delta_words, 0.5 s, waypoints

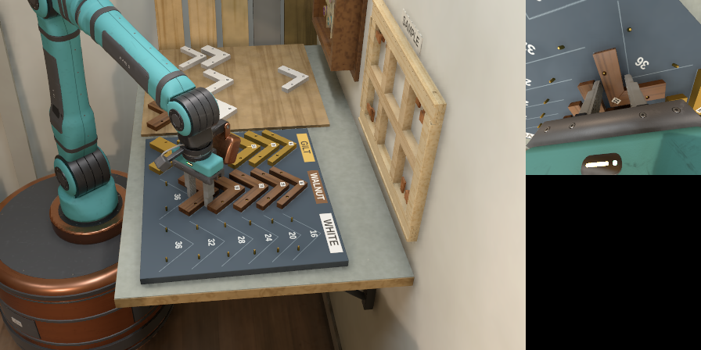R -138 913 1067, 0 100 0, -78 0 62, 41. Camera 946, 0 62 78, 100 0 0

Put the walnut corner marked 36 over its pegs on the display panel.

R left 1 up 25 away 2 close 6
